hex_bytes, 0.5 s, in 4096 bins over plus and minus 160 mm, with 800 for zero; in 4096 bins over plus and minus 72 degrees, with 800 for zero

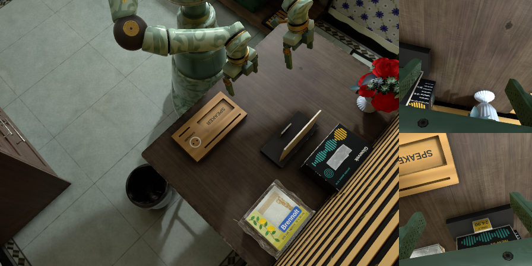R 94 899 548, 18 98 -8, 70 -7 71, 110. L 308 924 663, 24 94 -24, 70 1 71, 110. Base. Camera 1857, -6 93 37, 100 6 0

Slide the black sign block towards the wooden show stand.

83275382885580A7F0000800800800800800800000800800800
